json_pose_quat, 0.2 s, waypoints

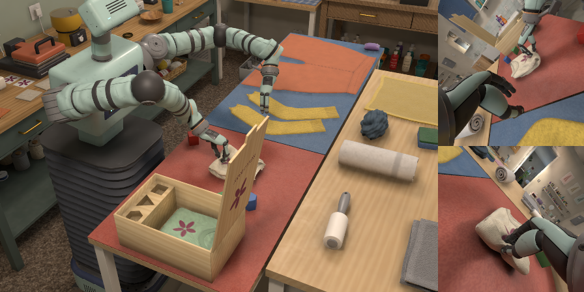R 466 47 36, 16 0 -99, 99 -1 16, 1, tips 12 29 105, 18 43 106, 4 44 106. L 521 276 122, 3 -8 -100, -34 94 -9, 31, tips 13 -18 104, 18 -61 105, 3 -61 105. Base. Camera 1076 -1083 1004, -39 71 -58, 89 46 -3
{"right": {"position": [0.466, 0.047, 0.036], "rotation": [0.056, 0.708, 0.702, 0.058], "gripper": 0.001, "thumb": [0.012, 0.029, 0.105], "index": [0.018, 0.043, 0.106], "middle": [0.004, 0.044, 0.106]}, "left": {"position": [0.521, 0.276, 0.122], "rotation": [0.009, -0.173, 0.984, -0.043], "gripper": 0.031, "thumb": [0.013, -0.018, 0.104], "index": [0.018, -0.061, 0.105], "middle": [0.003, -0.061, 0.105]}, "base": [0.000, 0.000, 0.000]}

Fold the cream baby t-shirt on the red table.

{"right": {"position": [0.457, 0.047, 0.028], "rotation": [0.055, 0.708, 0.702, 0.057], "gripper": 0.000, "thumb": [0.016, 0.057, 0.093], "index": [0.015, 0.025, 0.097], "middle": [0.004, 0.035, 0.101]}}
